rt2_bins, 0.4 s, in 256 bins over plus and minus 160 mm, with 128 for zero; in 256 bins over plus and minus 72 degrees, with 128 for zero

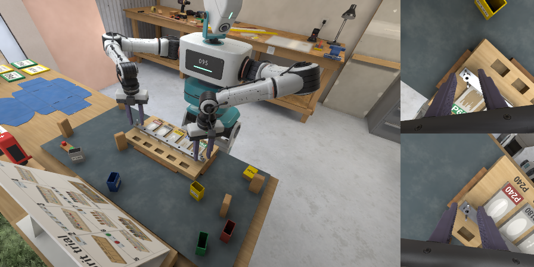R 434 -178 925, 0 0 -100, -58 82 0, 40. L 437 195 924, 0 0 -100, 76 -65 0, 44. Base. Camera 923 427 1512, -67 -35 -65, -52 85 8

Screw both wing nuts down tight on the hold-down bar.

0 128 128 128 128 128 128 255 128 128 128 128 128 128 255 128 128 128
